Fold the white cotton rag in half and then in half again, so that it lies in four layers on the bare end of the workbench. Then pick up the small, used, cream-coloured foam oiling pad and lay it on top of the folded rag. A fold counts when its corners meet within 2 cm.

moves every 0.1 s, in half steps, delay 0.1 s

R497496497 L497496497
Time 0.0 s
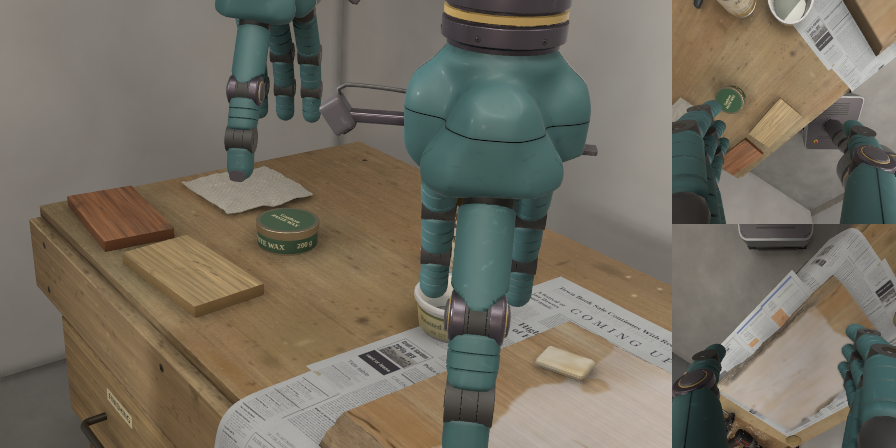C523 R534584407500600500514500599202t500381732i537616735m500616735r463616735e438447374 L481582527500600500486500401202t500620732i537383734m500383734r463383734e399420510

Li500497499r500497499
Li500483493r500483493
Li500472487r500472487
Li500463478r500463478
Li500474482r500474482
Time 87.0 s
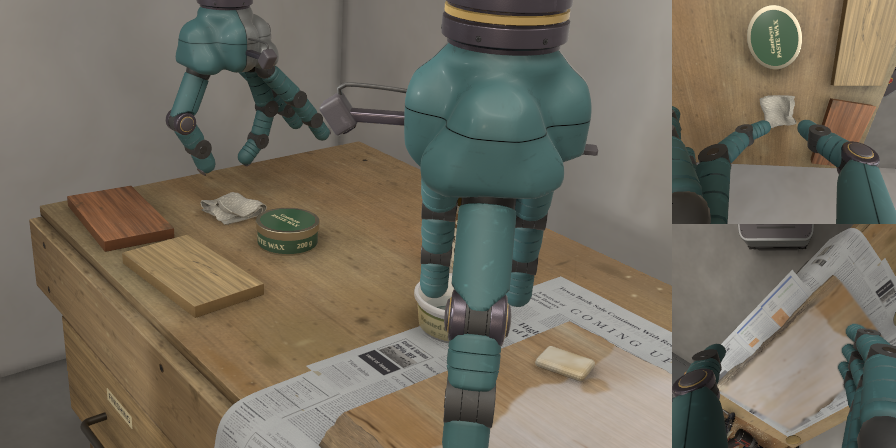C523 R534584407500600500514500599202t500381732i537616735m500616735r463616735e438447374 L460616599499600499424498435046t500539732i537336706m500464734r463335706e412445541

hold
hold
hold
hold
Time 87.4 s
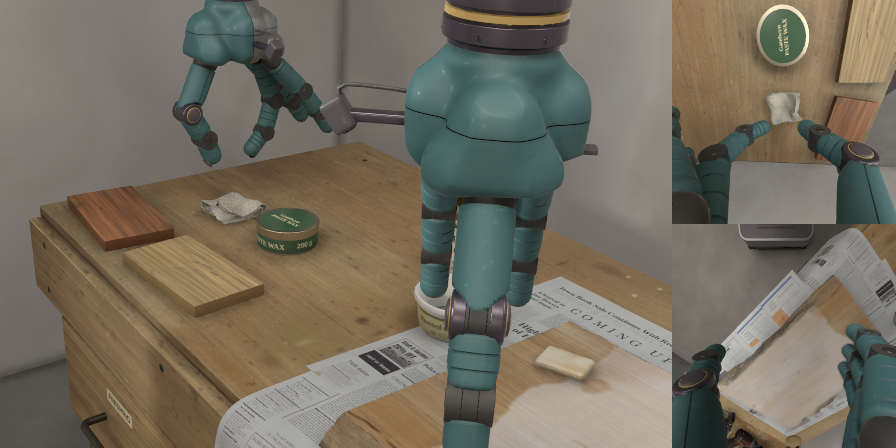C523 R534584407500600500514500599202t500381732i537616735m500616735r463616735e438447374 L461614601499600499424498435047t500539732i537336706m500464734r463335706e412446541

L497500497501484499500t500495500m500504500
L497504497500468500500t500490500m500510500
L496506496500462500500t500488500m500511500
L494506497500462500500t500488500m500512500
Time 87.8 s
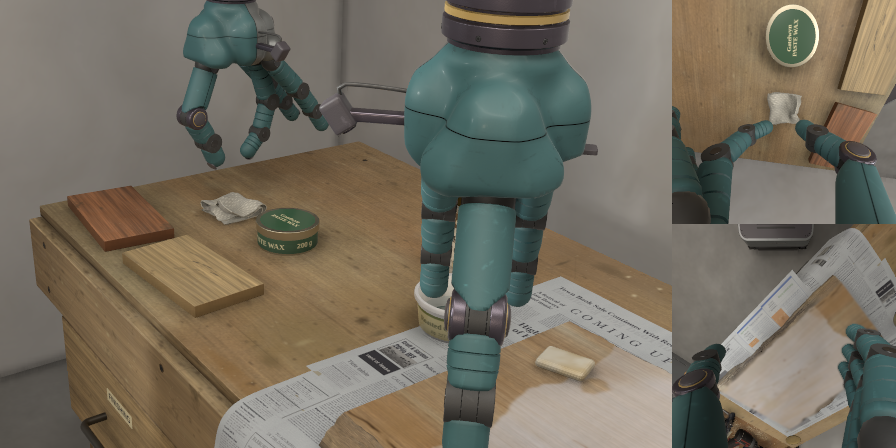C523 R534584407500600500514500599202t500381732i537616735m500616735r463616735e438447374 L461615601499600499438498422030t500531732i537336706m500472734r463335706e414447540

L494506494500464500500t500499500m500502500r500501501
L494504494500464500500t500495498i500505504m500508497r500505505
L496504496501464499500t500496500i500499500m500504500r500501500
L496506496501464499500t500496499i500500501m500505499r500501501
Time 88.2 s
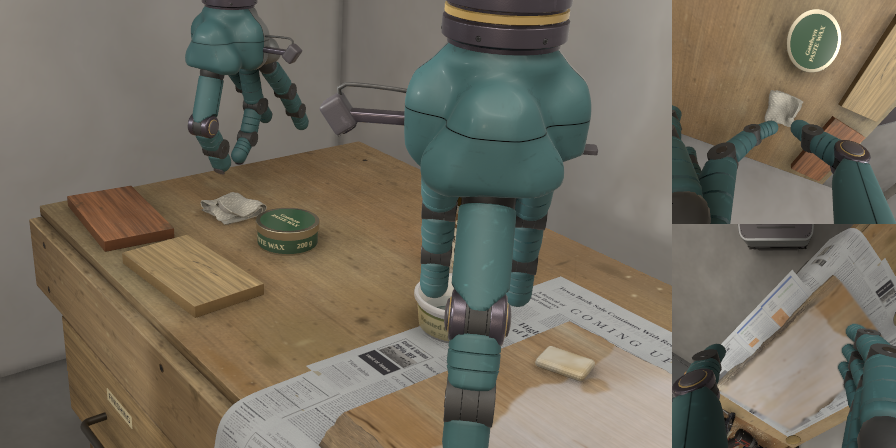C523 R534584407500600500514500599202t500381732i537616735m500616735r463616735e438447374 L460617601499600499459498409018t500525731i537338708m500479733r463338709e416447540

L494506494500464500500t500493498i500507506m500509497r500506505
L493506496500462500500t500498501i500501500m500500501r500498498
L496504496500464500500t500498500i500499499m500503500r500501500
L496504496500464500500t500502502i500491492m500496503r500495496
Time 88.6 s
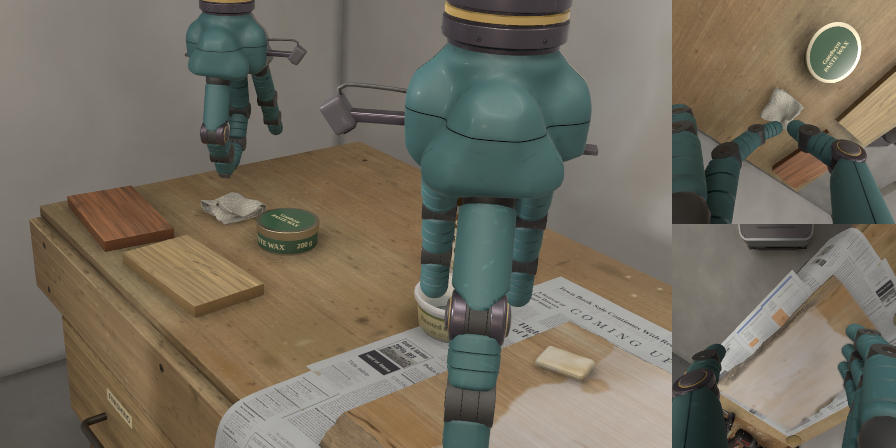C523 R534584407500600500514500599202t500381732i537616735m500616735r463616735e438447374 L460619600500600499487499401008t500520731i537345715m500484733r463339710e418448538

L496506496500464500500t500501501m500497501
L496506496501464499500m500497501
L496504496501464499500i500494494
L493504496500464500500i500494494
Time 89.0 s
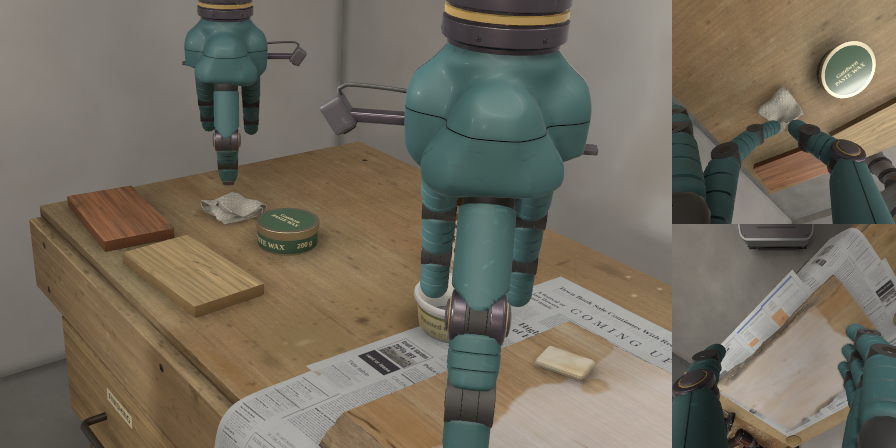C523 R534584407500600500514500599202t500381732i537616735m500616735r463616735e438447374 L459621600500600499518499402012t500522732i537341711m500481734r463336707e422449537

L494506494500464500500i500494494
L496506496500464500500i500496496
L496506496500464500500
L496506496500462500500i500496496r500499499
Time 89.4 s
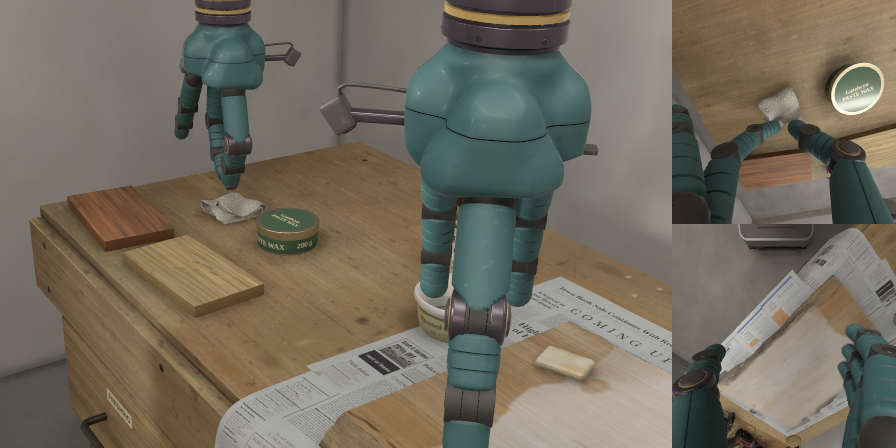C523 R534584407500600500514500599202t500381732i537616735m500616735r463616735e438447374 L459623599500600499542499409012t500522732i537342712m500481734r463337708e424450536

L494506494501462499500i500496496
L494506494501466499500i500496496
L494514494500480500500i500496496
L493522496i500496497r500498498
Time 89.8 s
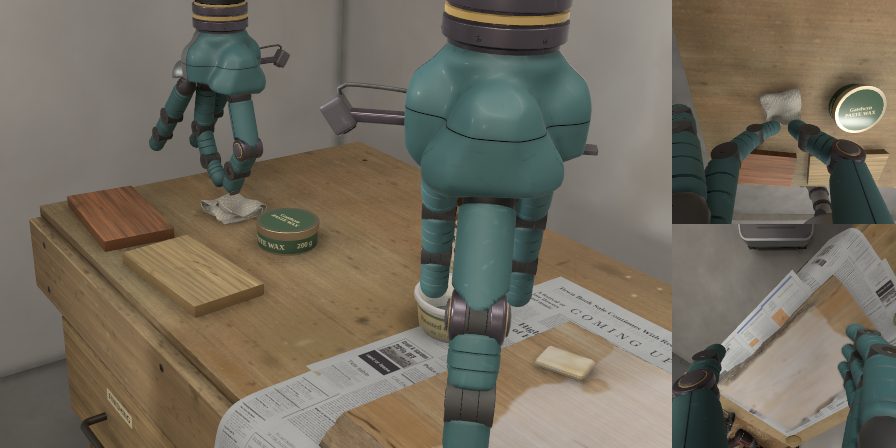C523 R534584407500600500514500599202t500381732i537616735m500616735r463616735e438447374 L458626598501600499565499424012t500522732i537345715m500481734r463337708e428452534

L490524493
L489518491501502499500i500494494
L489514491i500494494r500497497
L490514493i500494494
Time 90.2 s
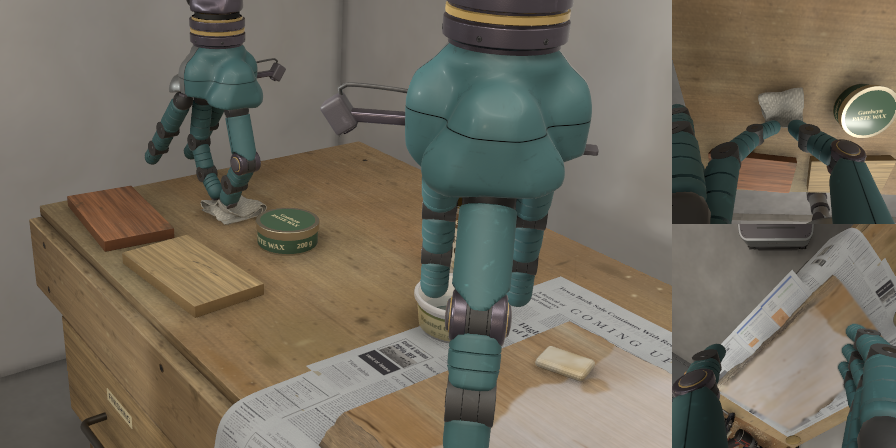C523 R534584407500600500514500599202t500381732i537616735m500616735r463616735e438447374 L456631597501600499565499424012t500522732i537344714m500481734r463338709e428454536

L494512494i500489490
L497508497r500496496
L499502499i500493494
Li500494494
